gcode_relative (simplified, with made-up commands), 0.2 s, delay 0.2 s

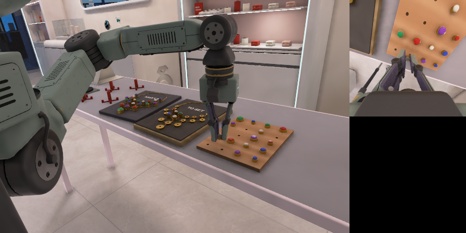R 552 -275 57, 0 0 -100, -1 -100 0, 11. Base. Camera 23 -373 346, 85 35 -40, 35 -93 -9

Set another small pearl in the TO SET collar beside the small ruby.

G91 G1 X31.4 Y31.3 Z2.9 A0.0 B0.0 C0.0 S0.0
